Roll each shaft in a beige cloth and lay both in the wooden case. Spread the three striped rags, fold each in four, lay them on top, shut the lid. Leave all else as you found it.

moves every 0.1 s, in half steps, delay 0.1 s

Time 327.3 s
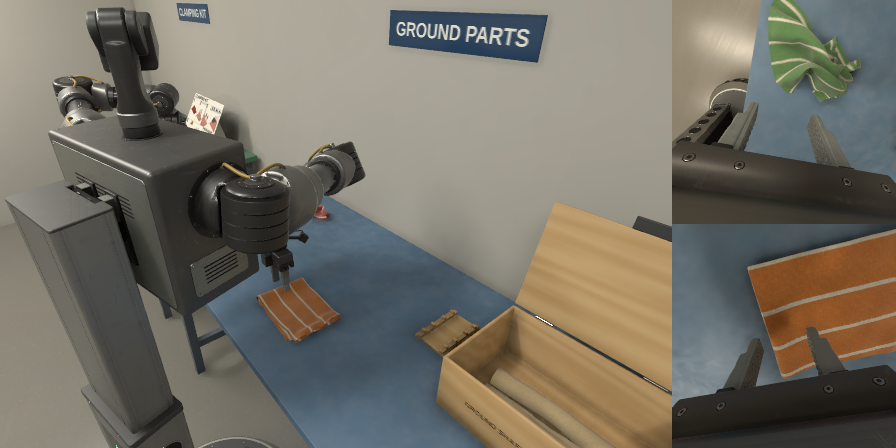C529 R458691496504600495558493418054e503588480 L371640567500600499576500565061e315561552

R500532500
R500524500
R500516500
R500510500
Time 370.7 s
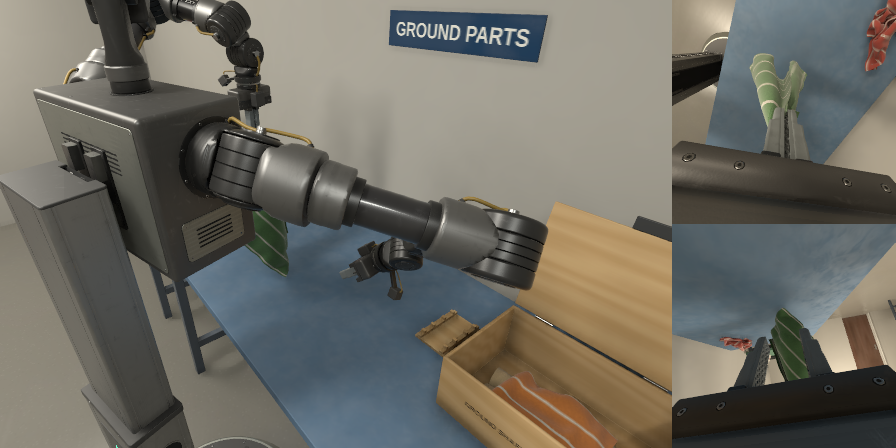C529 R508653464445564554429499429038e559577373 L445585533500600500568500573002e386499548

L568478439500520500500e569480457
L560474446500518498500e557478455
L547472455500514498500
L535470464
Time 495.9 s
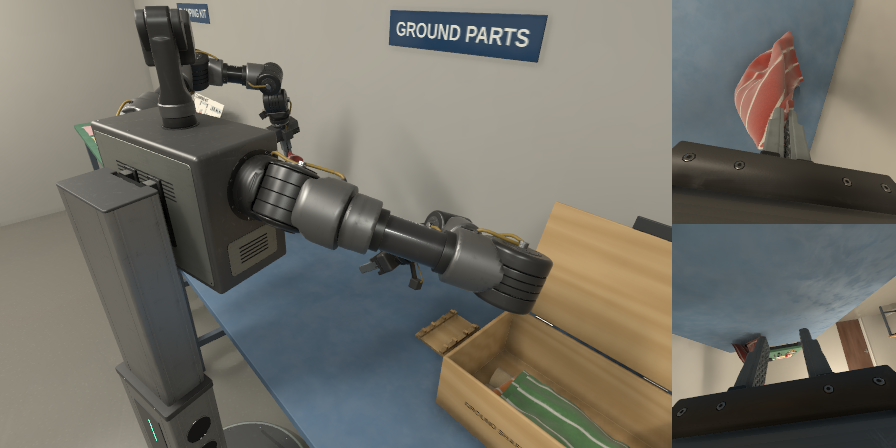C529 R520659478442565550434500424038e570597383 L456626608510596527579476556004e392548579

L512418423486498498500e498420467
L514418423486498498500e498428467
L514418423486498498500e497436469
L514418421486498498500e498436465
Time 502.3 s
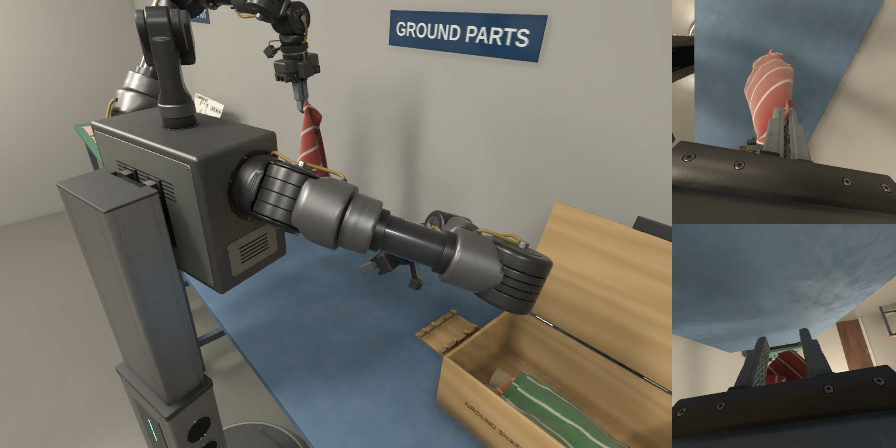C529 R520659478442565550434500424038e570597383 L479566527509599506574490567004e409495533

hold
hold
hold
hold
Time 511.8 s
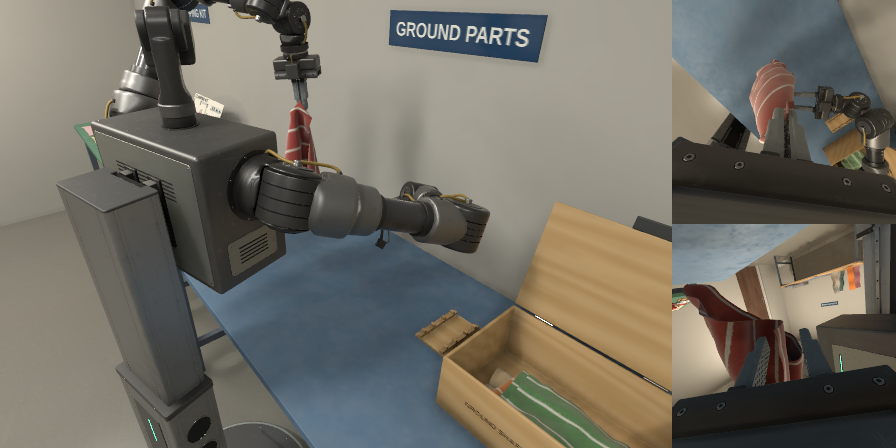C529 R492641506402517505495500400038e565605438 L479566527508599506597494478004e407492528

R469504501
R473504501
R482502501
hold
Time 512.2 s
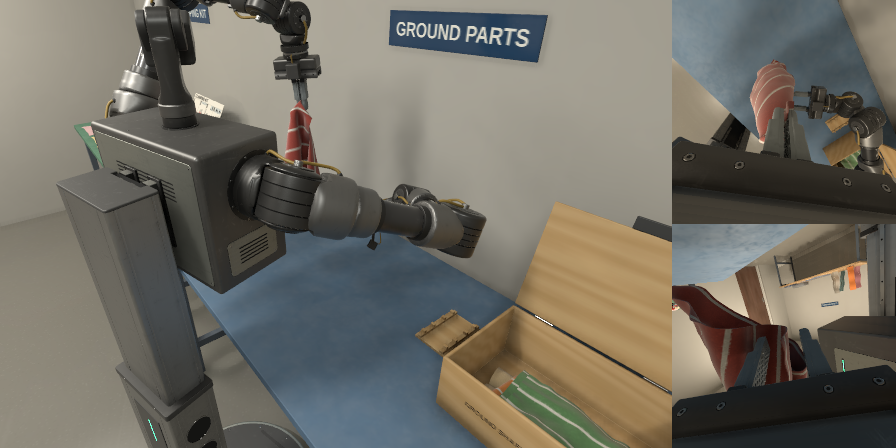C529 R487642506402517505495499400038e564608439 L479566527508599506597494478004e407492528

hold
hold
hold
hold
hold
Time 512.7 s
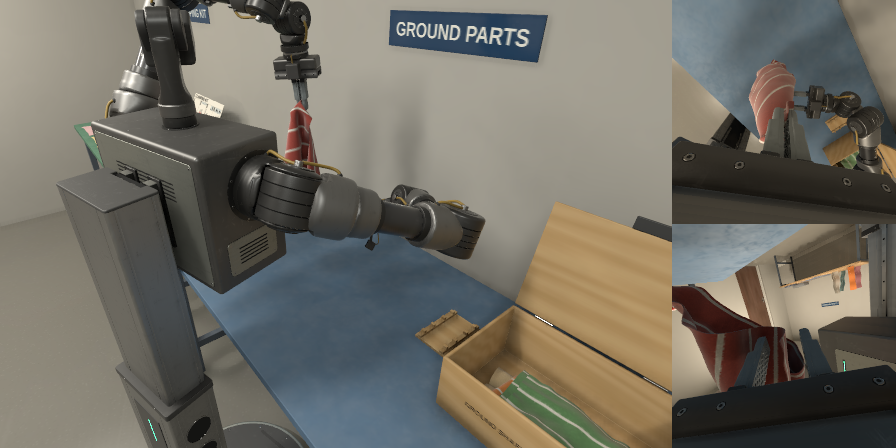C529 R486642506402517505495499400038e564609439 L479566527508599506597494478004e407492528

hold
hold
hold
hold
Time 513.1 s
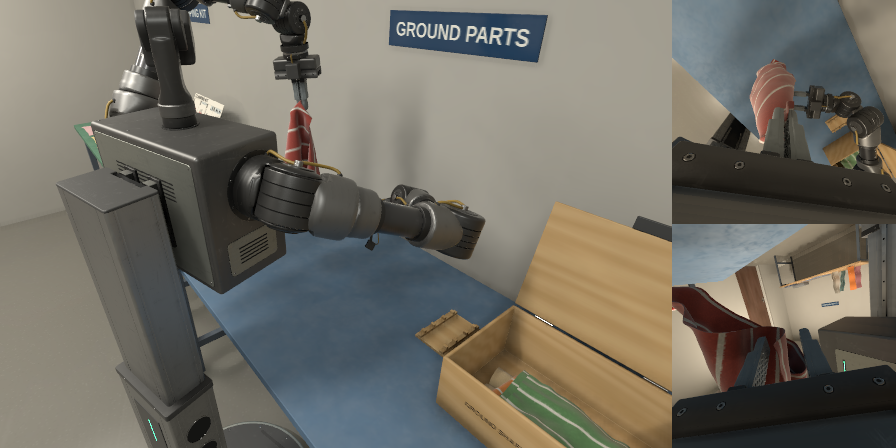C529 R486642506402517505495499400038e564609439 L479566527508599506597494478004e407492528

hold
R500500500500500500462
hold
hold
hold
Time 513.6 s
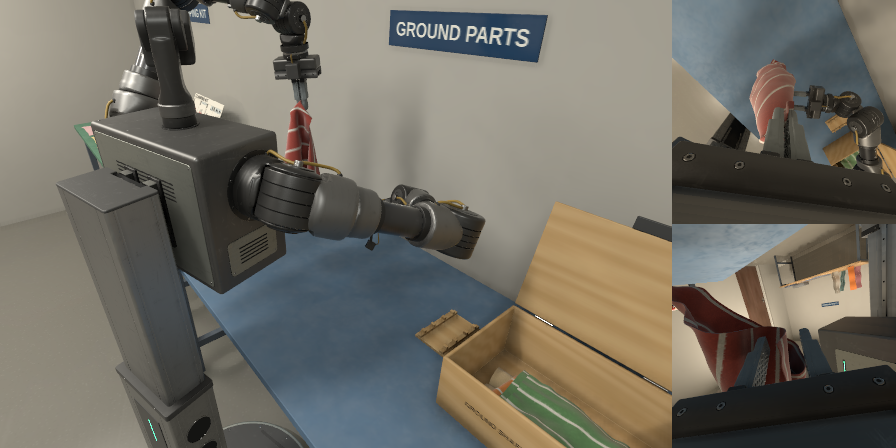C529 R486642506402517505495499400031e564609439 L479566527508599506597494478004e407492528

hold
hold
hold
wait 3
R503498496500500498500 L497500504498500500500
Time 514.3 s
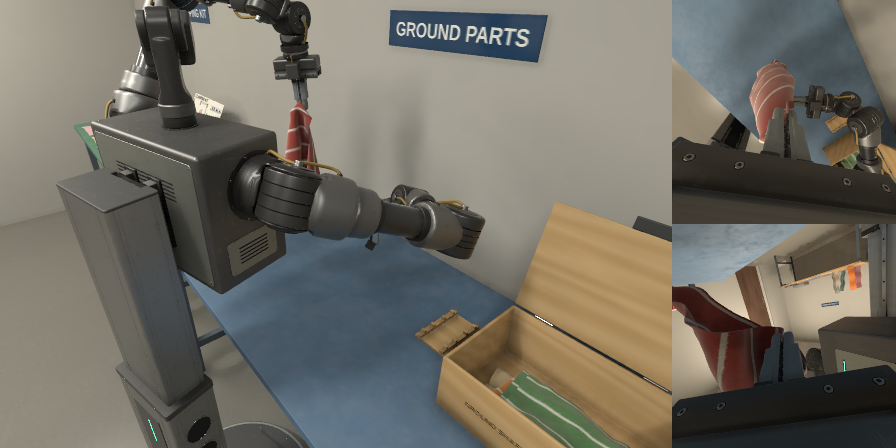C529 R486642506402517505495499400002e564609439 L479566527508599506597494478004e407492528

R505496495499500496500 L495502507496498499500
R510492490497502493500 L488506512494496499500
R513490486498504489500 L482510519490496498500
R518484481496506487500 L477514526486494498500
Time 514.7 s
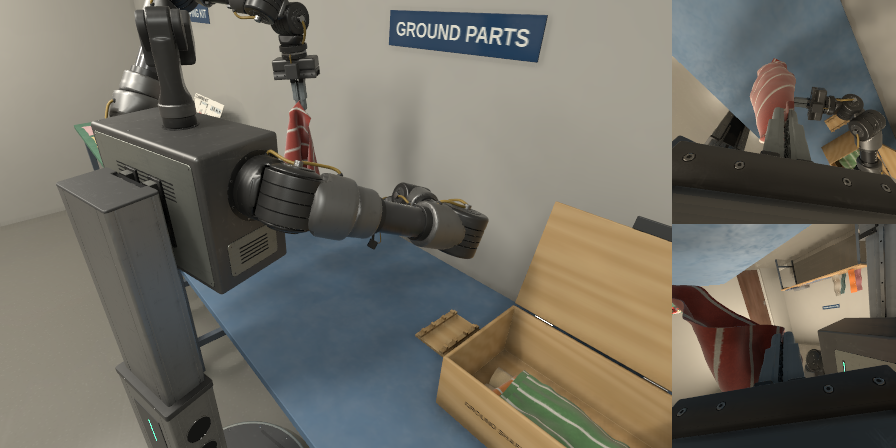C529 R487641505402520505494499400002e564608437 L478567528508600504598493480004e406493530

R520478477495506485500 L474518530484492497500
R525472476493508481500 L470524533482488497500e457524557
R527468474494510477500 L467528537479488494500e452532563
R529460475492510476500 L465534538477486494500
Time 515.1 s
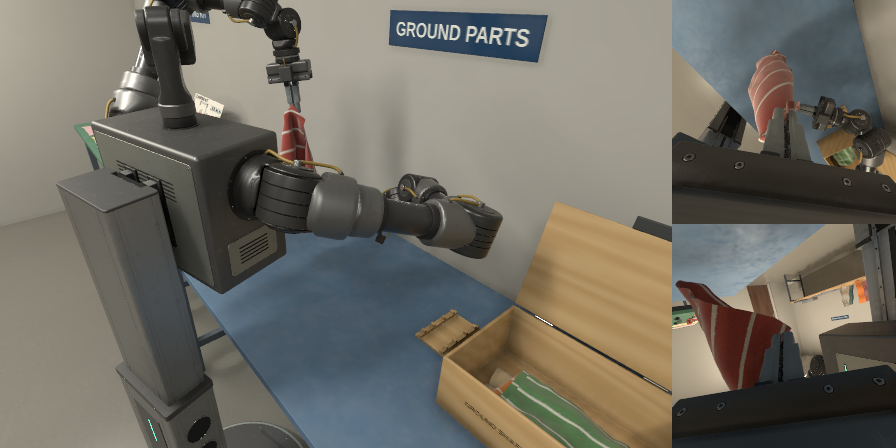C529 R492637500406532510489496401002e568603431 L473571534511599493599489488004e400497541

R529454475492510474500 L465540538475486493500
R529446477491512472500 L465548538472484495500
R528442479491512470500e517430473 L465554538470482495500
R526434480489514470500e515422482 L468560533471482493500
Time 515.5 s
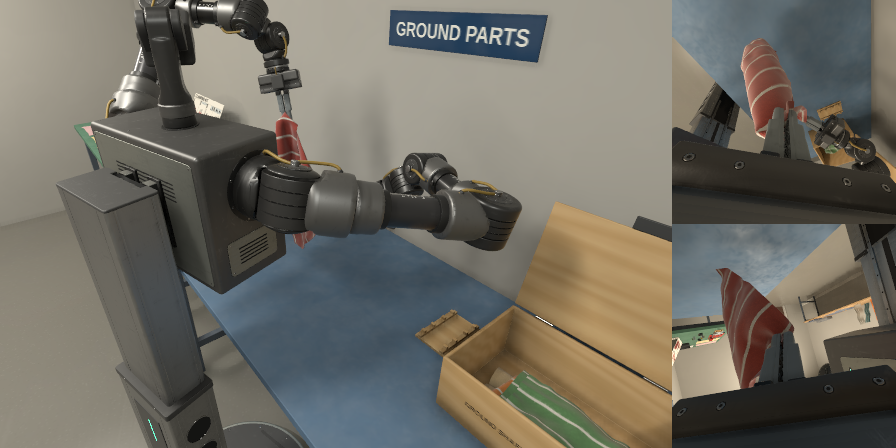C529 R497628495414549515480494402002e573593423 L466579542516596477599484500004e389506555

R523430486490514468500 L470562529469482492500
R518426491490514468500 L471568525469480492500
R515424497490512466500 L474570522467480492500
R510422502490514466500 L481572517467480492500
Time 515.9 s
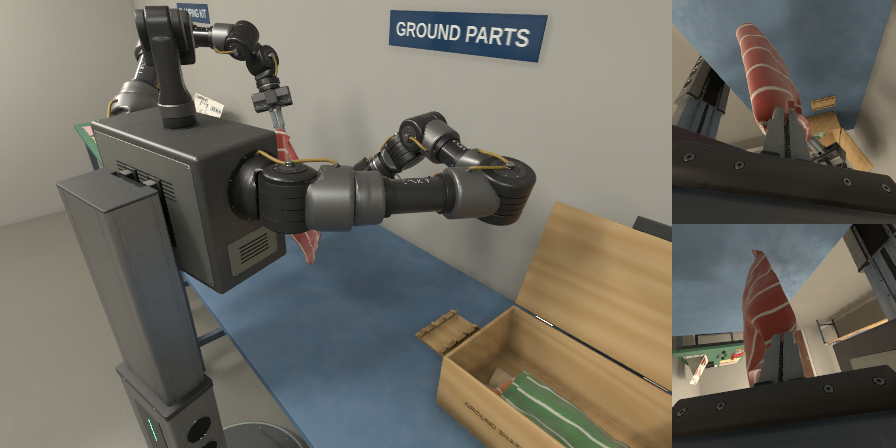C529 R502614493429568519469493405002e575577421 L460592548525588460597481517004e378522568

R507420507488514465500 L486574510467480492500e457586537
R502420513488514465500e474388552 L491574503467480492500
R497418518490514466500e463368548 L494574497467480492500
R492422523490514466500e448354541 L497572493467480492500
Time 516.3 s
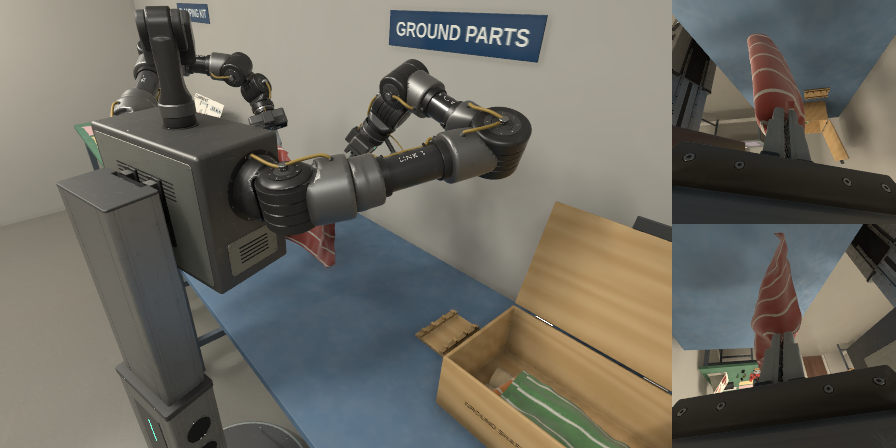C529 R503598494449584518458494409002e572558429 L458607549535576445592482534004e369539576

R489424528490514466500e434352539 L502570488469480492500
R484430532490514468500e420360539 L507564483469480492500
R482432535491514470500e409366534 L512560480471482493500
R481440537491514470500e399376531 L514554476472482495500
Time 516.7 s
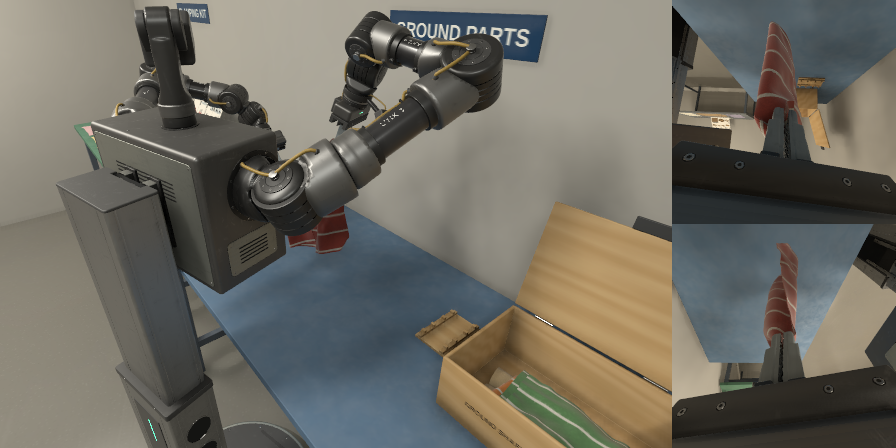C529 R501583500471594516449499414002e560529437 L458620547546560435586487549004e363557580

R479444537493512472500e390386527 L517550475472484495500
R477452537494512475500e390406527 L517542473475484493500
R477456537494510477500e395428530 L519538475479486494500
R478464535494510479500e399442531 L519532475481488495500
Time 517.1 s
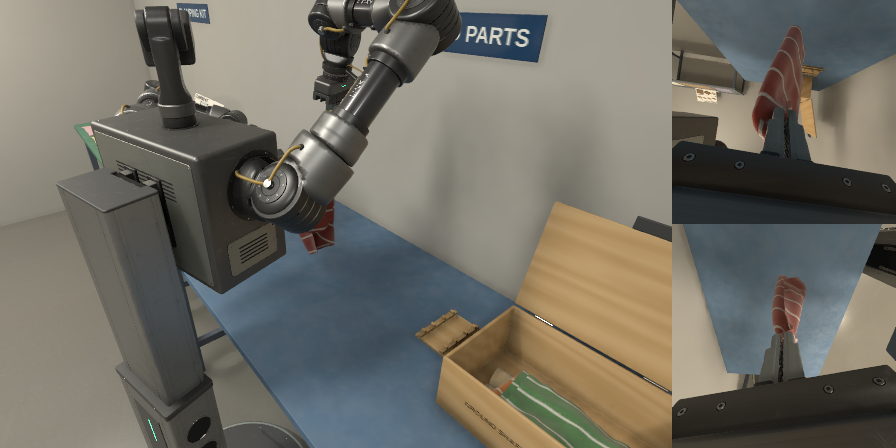C529 R497573508490599513442504418002e539507443 L461630542555546431580493559004e362570582

R480470533495508481500e404452524 L518528477482488497500
R483476527497506485500e419464520 L516522478486490498500
R486480522498506487500 L513516482490492498500
R489486514499504492500 L508512487494496499500
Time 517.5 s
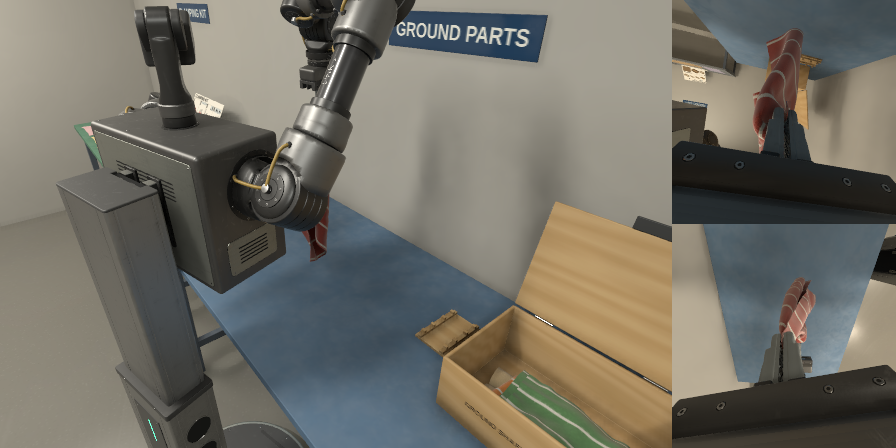C529 R492567514502600509439508421002e520497449 L465635537562536430576498566003e362579582

R494486509499502494500 L508510491496496501517
L505506495498498502500
hold
hold
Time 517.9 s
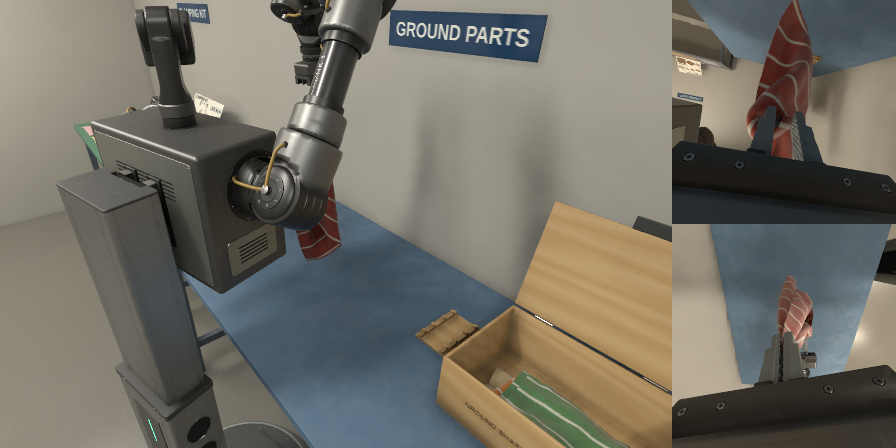C529 R491565516506599508438510422002e513495451 L466636536563533430574501567020e362583581

hold
hold
L500500500500500500518
hold
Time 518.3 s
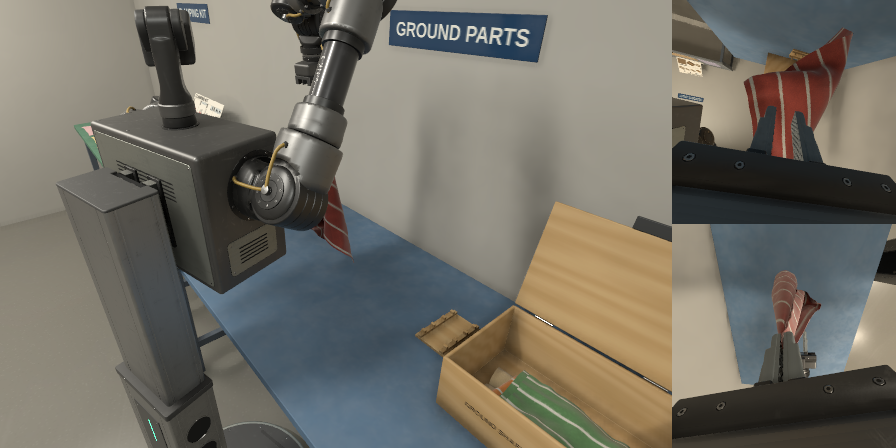C529 R491565516506599508438510422002e513495451 L466636536563534430574500567020e362582581

hold
hold
hold
hold
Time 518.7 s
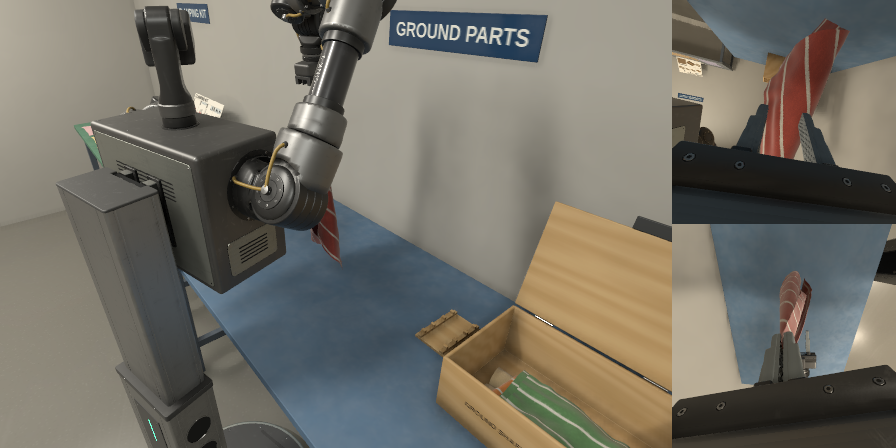C529 R491565516506599508439510422002e513495451 L466636536563534430574501567038e362582581

L498500502
L488506508
L476516518
L460526531
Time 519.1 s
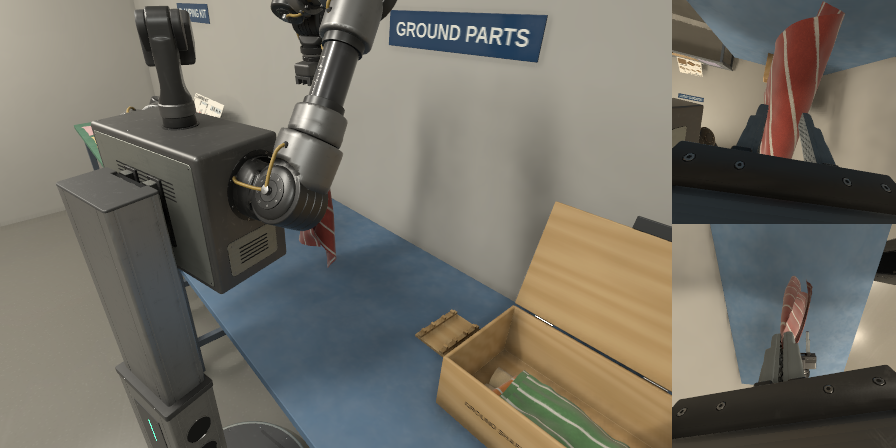C529 R491565516506599508439510422002e513495451 L465637537563534430574501567038e362582581

L448534540498500498500
L441540546
L439542548498500498500
L441540548498500498500
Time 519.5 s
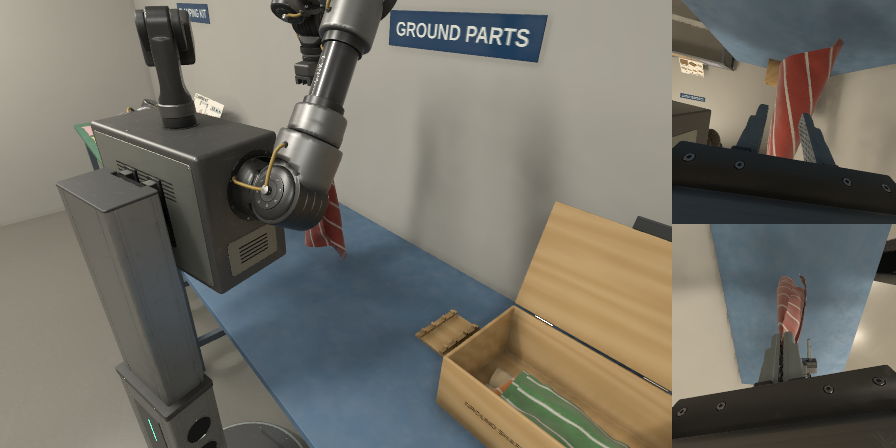C529 R491565516506599508439510422002e513495451 L454644545563533430574500567038e355584579

L444538543
L453532536498500500500e487502496
L467522527
L483512513
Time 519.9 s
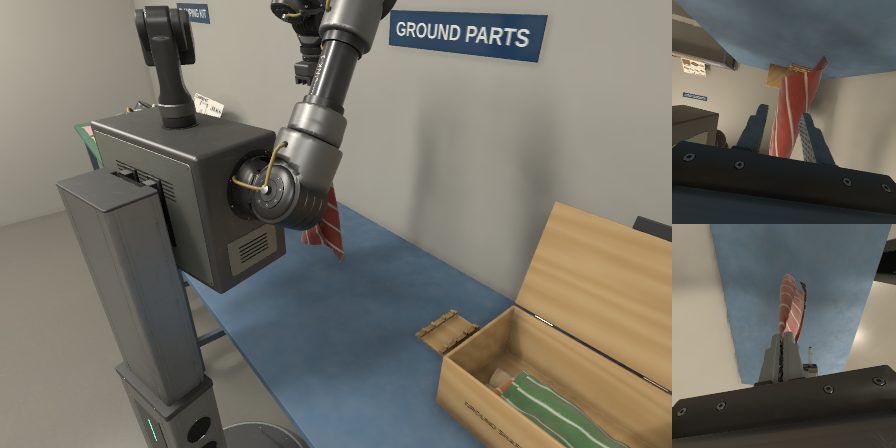C529 R491565516506599508438510422002e513495451 L444651553564531430574500567038e350586578

L493506505
hold
hold
hold
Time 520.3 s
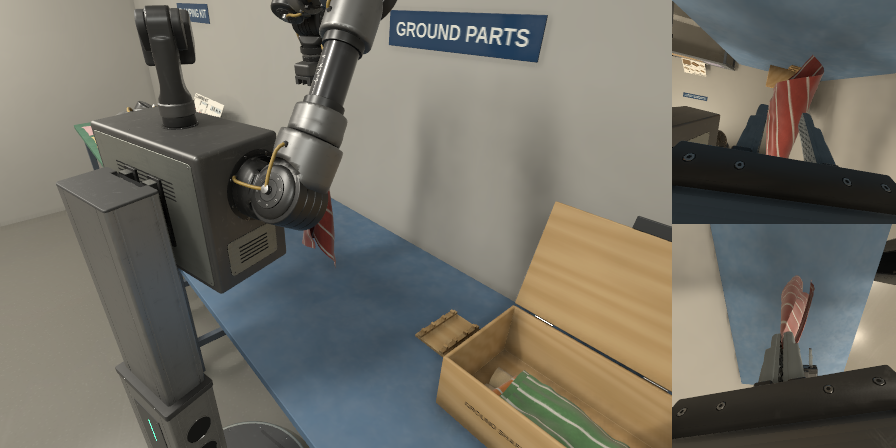C529 R491565516506599508439510422002e513495451 L442652555564531430574500567038e349586578

hold
hold
hold
hold
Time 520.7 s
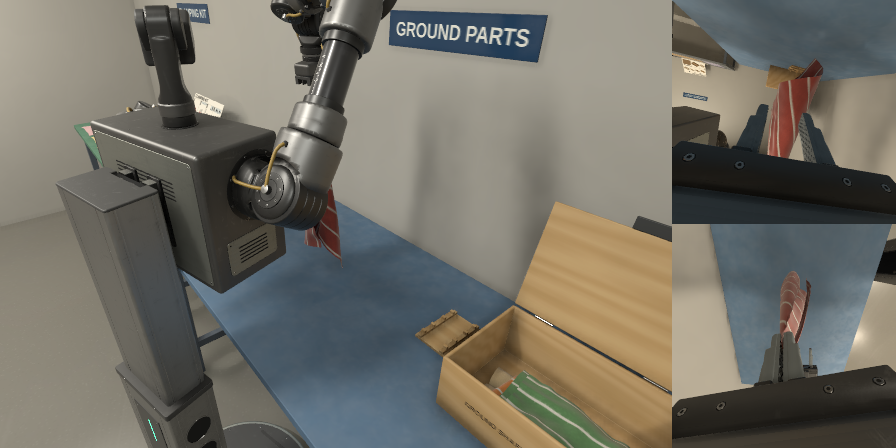C529 R491565516506599508439510422002e513495451 L442652555564531430574500567038e349586578

hold
hold
hold
hold
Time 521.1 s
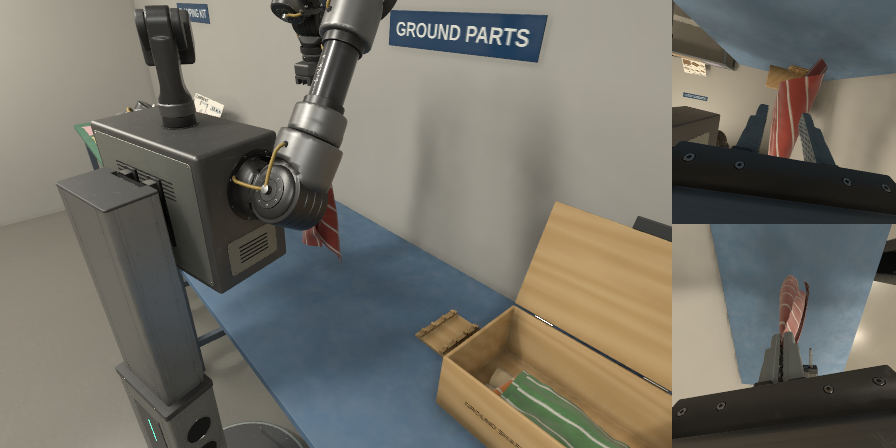C529 R491565516506599508439510422002e513495451 L442652555564531430574500567038e349586578

hold
hold
hold
hold
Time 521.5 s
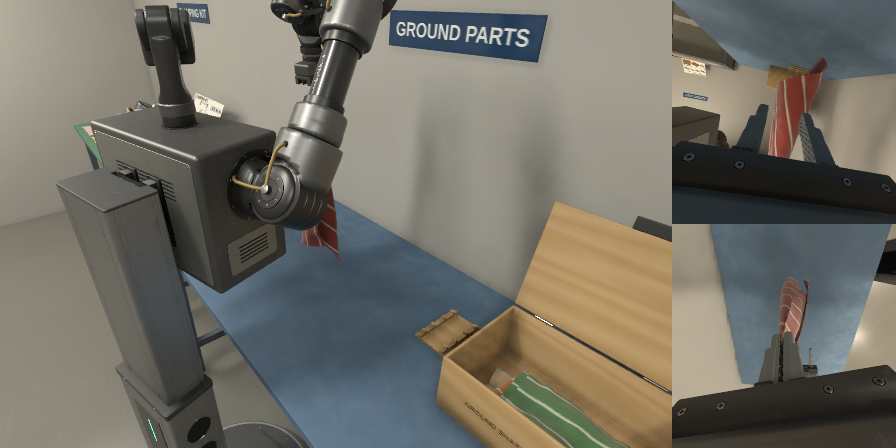C529 R491565516506599508439510422002e513495451 L442652555564531430574500567038e349586578

hold
hold
hold
hold
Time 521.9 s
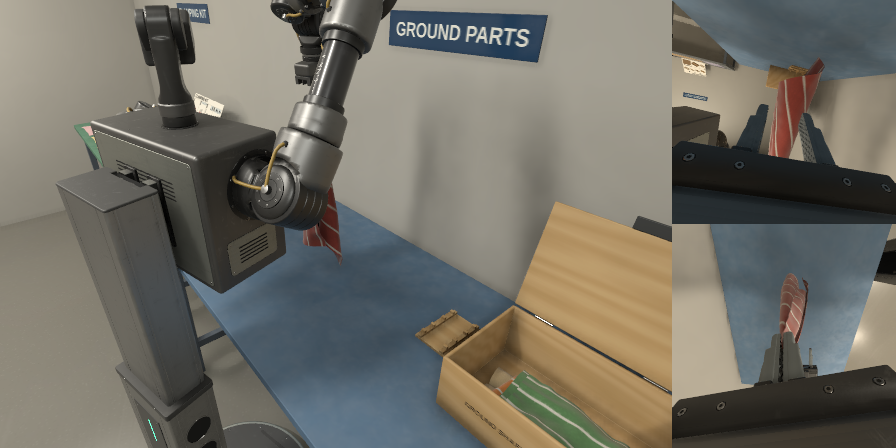C529 R491565516506599508439510422002e513495451 L442652555564531430574500567038e349586578

hold
hold
hold
hold
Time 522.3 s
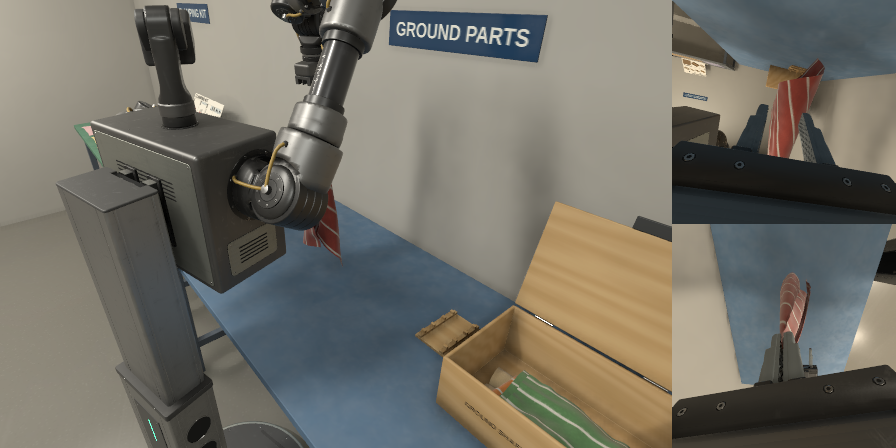C529 R491565516506599508439510422002e513495451 L442652555564531430574500567038e349586578

hold
hold
hold
hold
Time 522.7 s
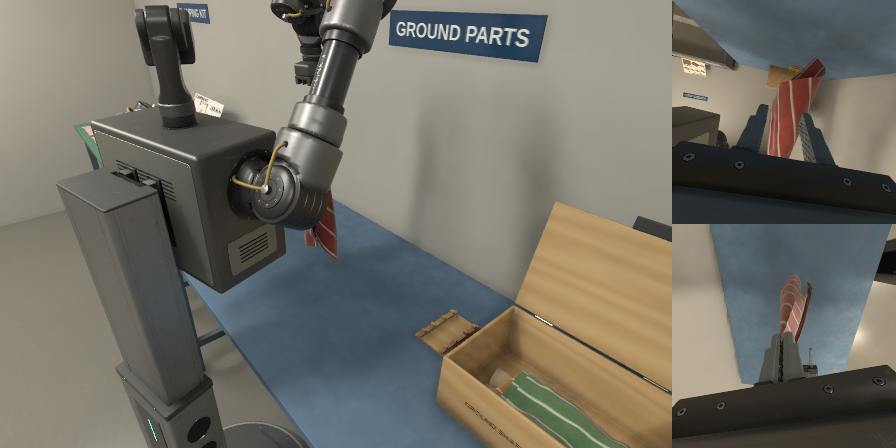C529 R491565516506599508439510422002e513495451 L442652555564531430574500567038e349586578

hold
hold
hold
hold
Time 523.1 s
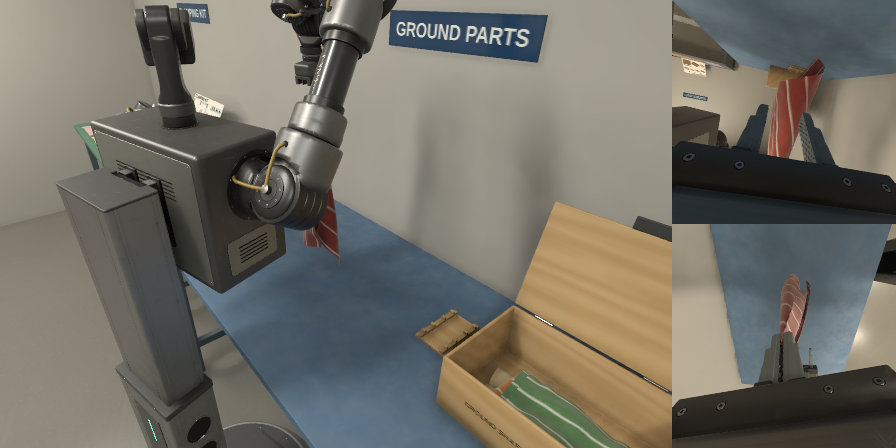C529 R491565516506599508439510422002e513495451 L442652555564531430574500567038e349586578

hold
hold
hold
hold
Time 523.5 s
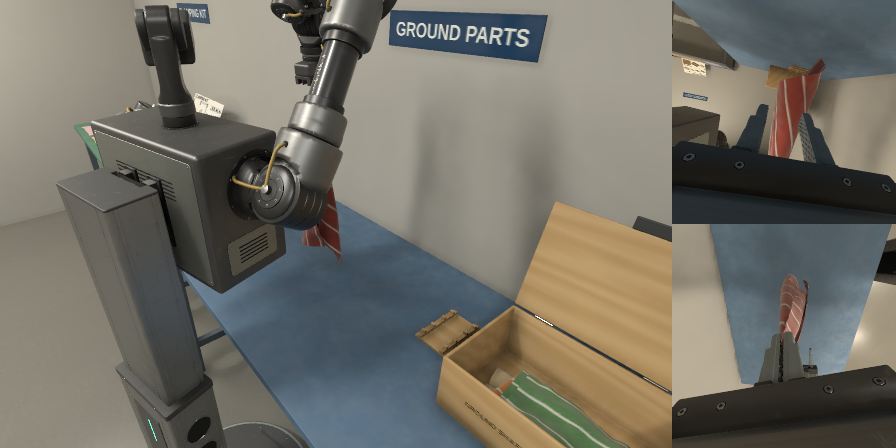C529 R491565516506599508439510422002e513495451 L442652555564531430574500567038e349586578

hold
hold
hold
hold
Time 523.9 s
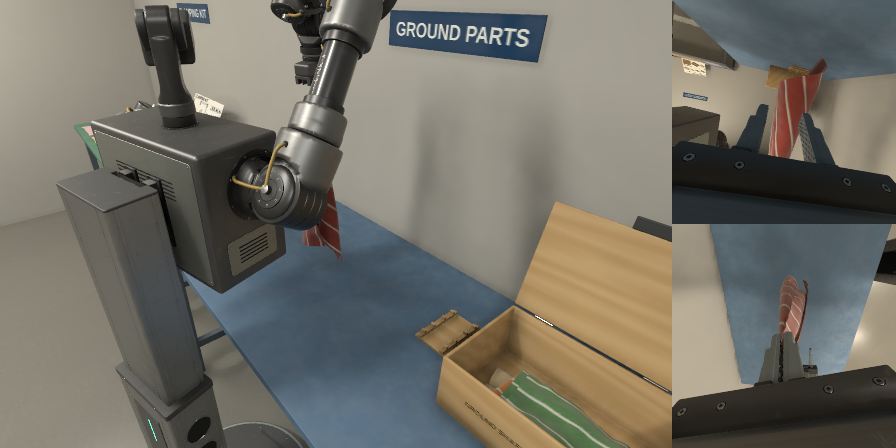C529 R491565516506599508439510422002e513495451 L442652555564531430574500567038e349586578

hold
hold
hold
hold
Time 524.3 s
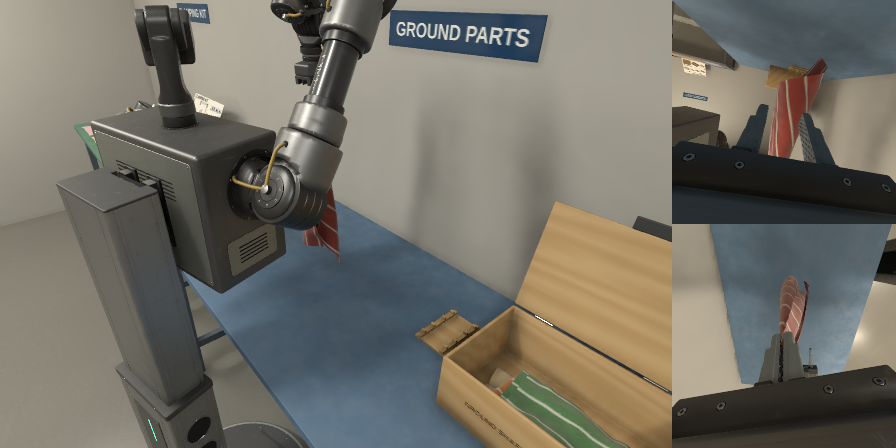C529 R491565516506599508439510422002e513495451 L442652555564531430574500567038e349586578

hold
hold
hold
hold
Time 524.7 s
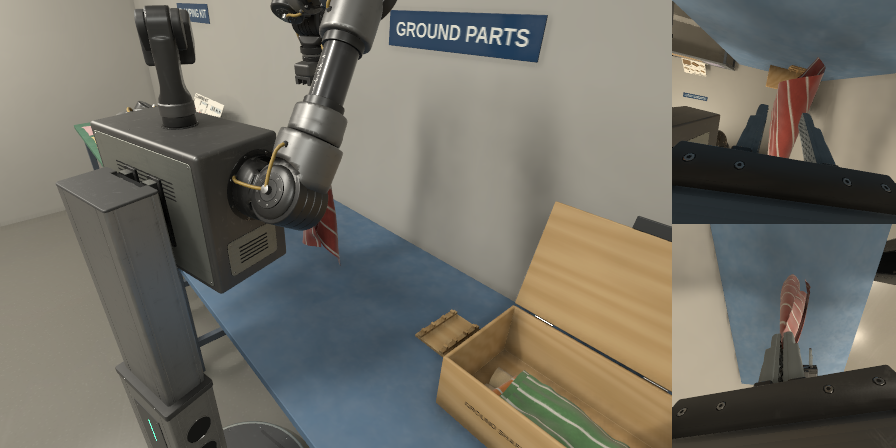C529 R491565516506599508439510422002e513495451 L442652555564531430574500567038e349586578

hold
hold
hold
hold
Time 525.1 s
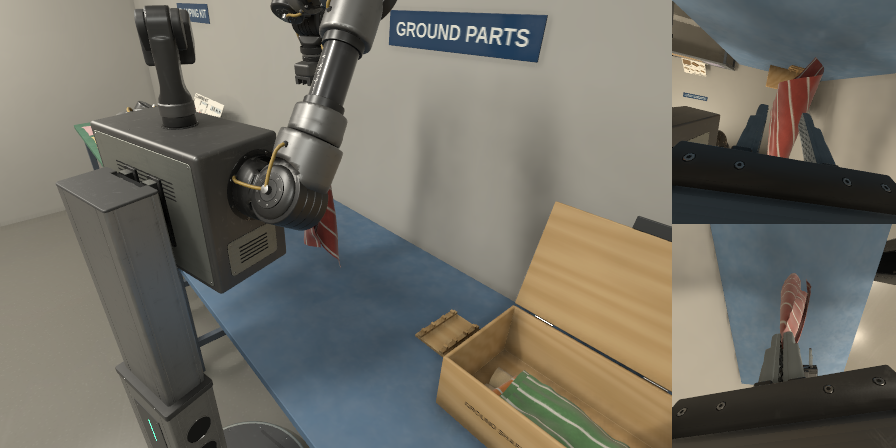C529 R491565516506599508439510422002e513495451 L442652555564531430574500567038e349586578

hold
R500500500500502500500 L505500495509504506500
R500500502502504500500 L508500491519508509500
R502500502502506500500 L510498488524512512500
R503498505502508502500e497498495 L510500488524512514500
R503498507502512502500e491496494 L510500490524510514500
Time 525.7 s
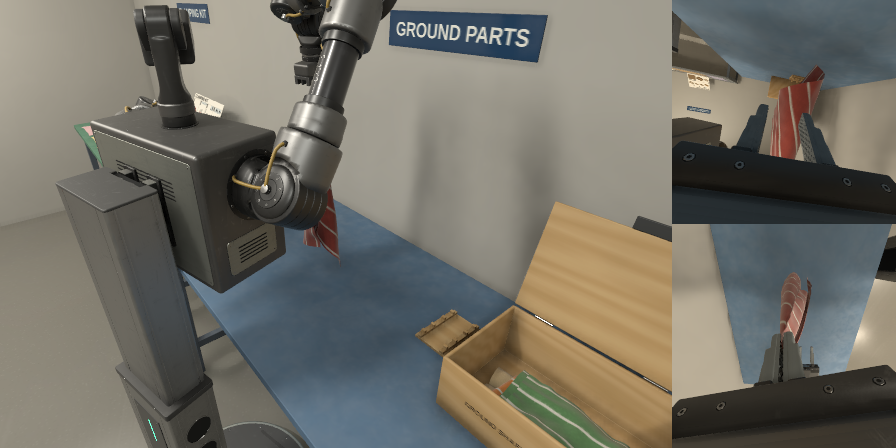C529 R491565516506599509437511423002e513495451 L443652553559541430577498564038e352582579

R503498509504514501500 L508500489526510515500
R502498511504518501500e496500501 L506500489526510515500
R504498513504520503500e499502504 L506500491526512515500
R506500513504522503500e499504506 L508500491524512514500
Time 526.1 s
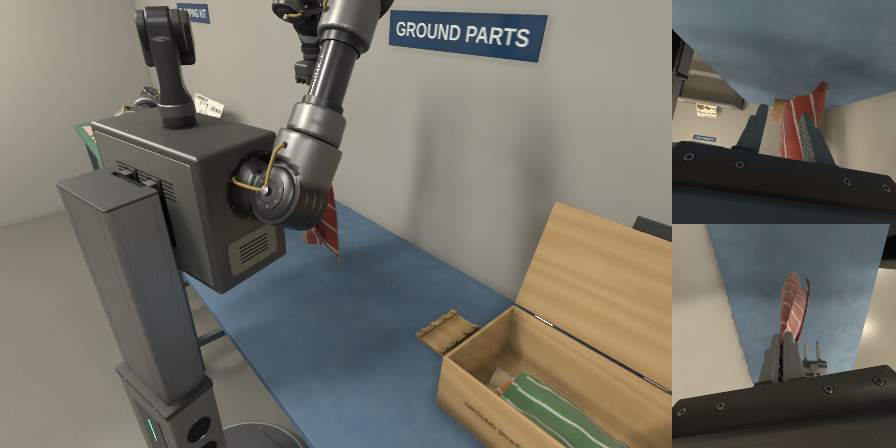C529 R492565518506599510430511429002e512495451 L445652551549558435582495558038e357575581

R505500515504524503500e503504509 L510498492524512514500e535474506
R505502515506526501500e500506510 L510498492524510514500e535478506
R505500517506526501500e500506510 L507498493524510514500
R503500517506528503500e500508510 L505500493526510515500
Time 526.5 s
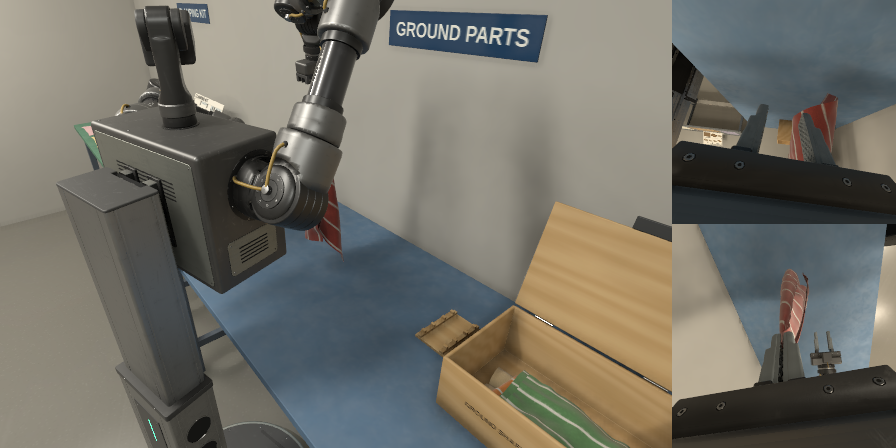C529 R493565521506599511419512442002e512495453 L447652550538572442586494550038e364569582

R505498519506530503500e498504512 L508498491526510515500
R507498519506532503500e493502507 L508498491524510514500
R506498521508532503500e487498504 L510498492524510514500
R507498519508532503500e489498504 L507498493524512514500
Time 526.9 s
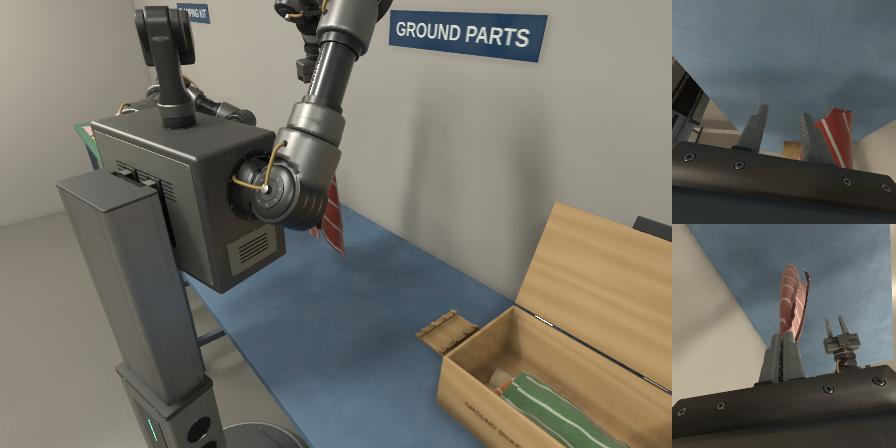C529 R494565525507599513409512460002e511496455 L448652548527584454590495543038e373562582

R505498519508532503500 L508496491524512514500
R506498521506532503500 L507496493524510514500
R506498521506534503500 L510500492526510515500
R506498521506534503500 L512500492525512510500
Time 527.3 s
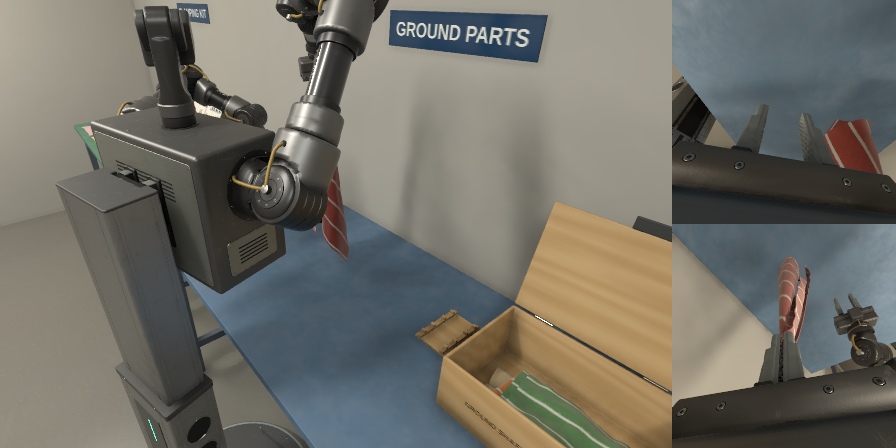C529 R495565529508598516402511481002e510497456 L449651547515593467593498536038e385556581

R506498521508534503500 L512500490525514509500
R506498521508532503500 L514498488523514506500
R505498519506532501500e484502509 L517498487524516504500
R505498519506530501500e477496506 L519500485522518500500
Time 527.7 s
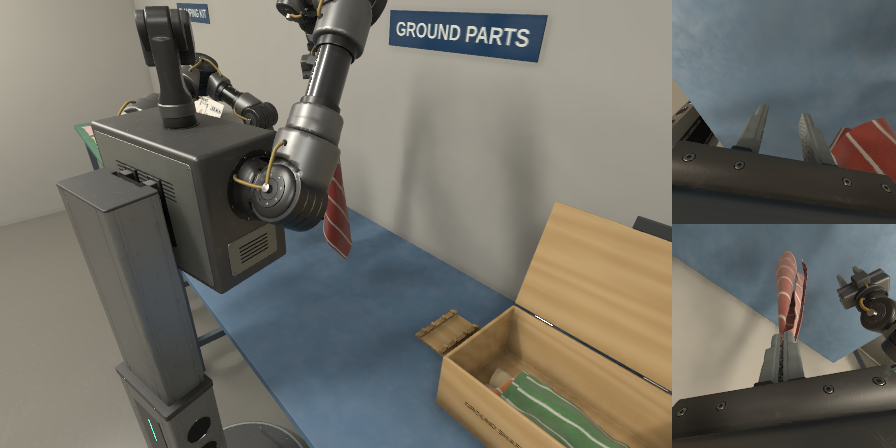C529 R496565533510598518401509505002e509499460 L452651545507598482596498527038e399551578

R505496519506530501500e481498507 L519502483523520498500
R503496519506528503500e490504510 L521502483523520498500
R503498517506528503500e491508515 L523502484523520498500
R505500517506526503500e491508515 L523502484523518498500
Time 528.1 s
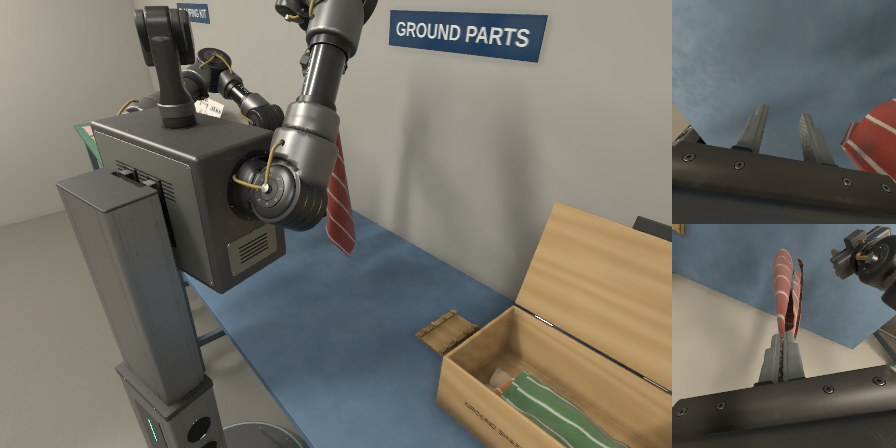C529 R497564537512597519404507525002e505499462 L456652542506600497599495514038e411548574

R505500515506526503500 L523502484523518498500
R505498515506524501500 L521502483523520498500
R504498513504520501500 L521504483523520498500
R502498513504518501500 L521502483523520498500
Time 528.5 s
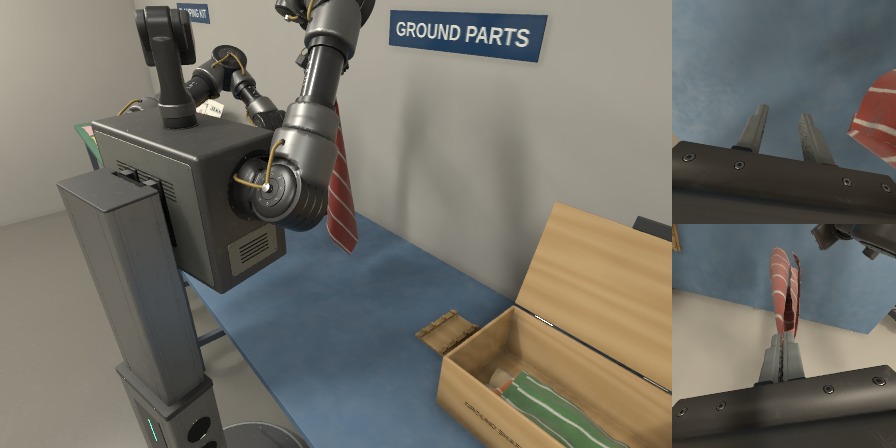C529 R498564541514597520409504542002e503500464 L460652539508599511600492500038e424546567

R502498511504516503500 L524502482523520498500
R503498509504514501500 L524502482523520498500
R503500505502510500500 L524502482523518498500
R502500502502508500500 L524502482523518498500
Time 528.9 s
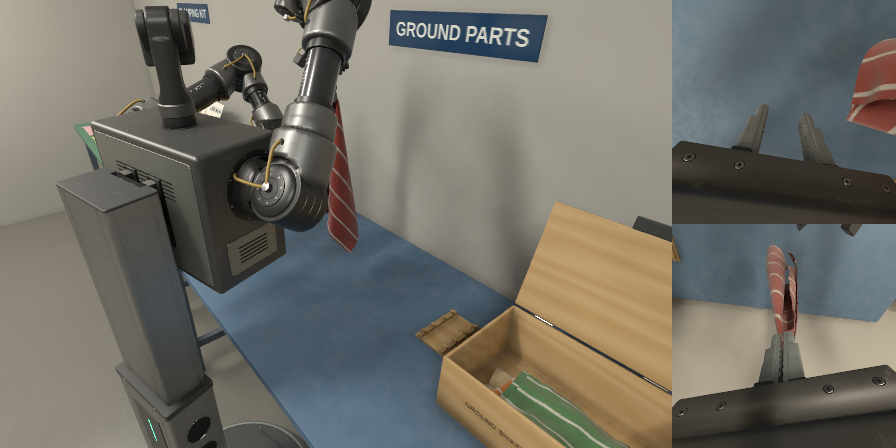C529 R499564543515597521415502552002e502502466 L465653536512596525598492485038e437545558

R500498502 L523500484525520498500
L524502482525520498500e566500426
L524500482523520498500
R500500498500502500500 L524500482523518498500
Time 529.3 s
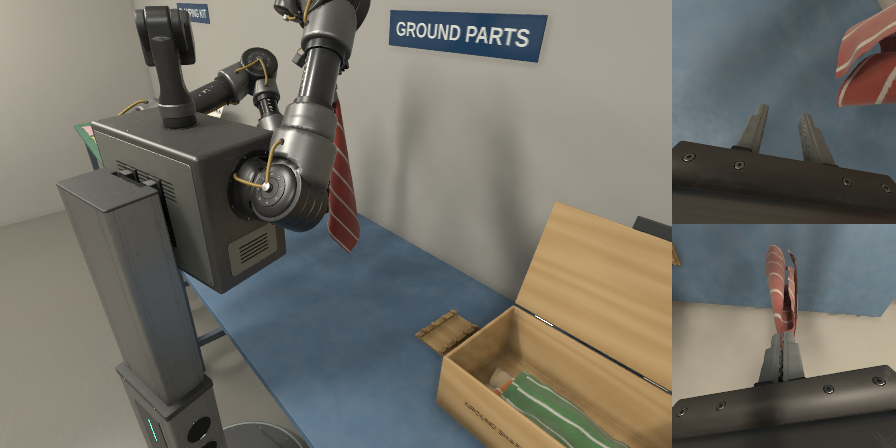C529 R499564543516596521416502555002e502502467 L470653532517591538595494470038e450545545

L523500484523518498500
L521500483521518498500
L519500483519516497500e536522447
L512500490513512498500
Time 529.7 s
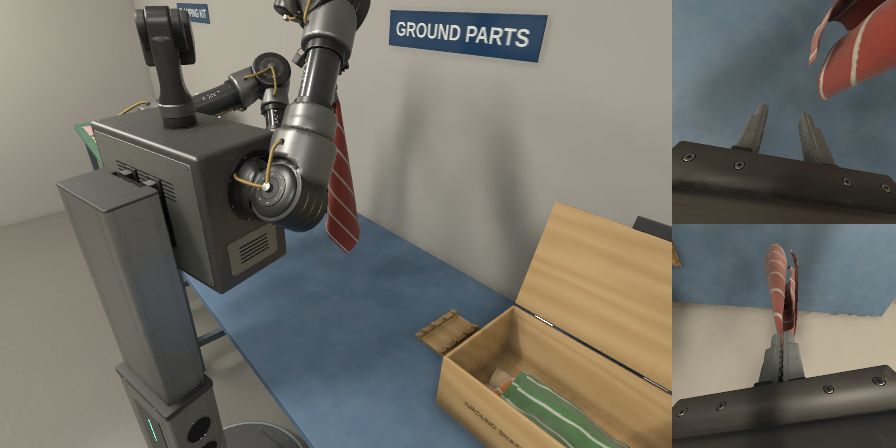C529 R499564543516596521417502555002e502502467 L474653529524584549591498458038e459547532

hold
hold
L500500500
hold
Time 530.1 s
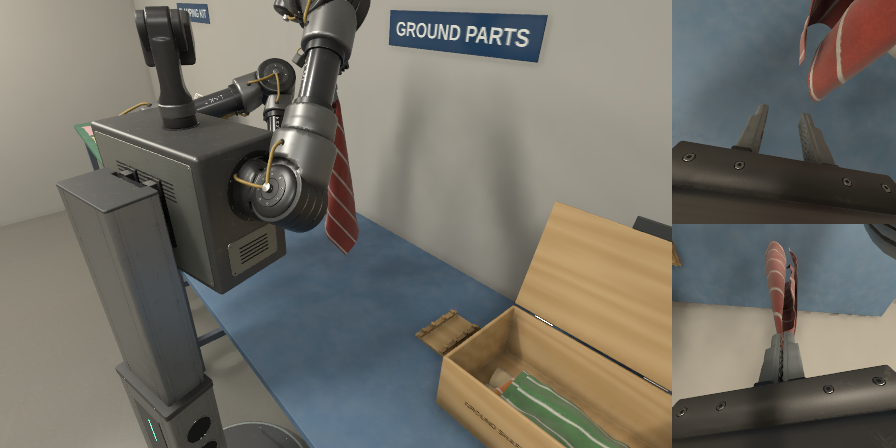C529 R499564543516596521417502555002e501502467 L476653527527581552589500453038e462550528

hold
hold
hold
hold
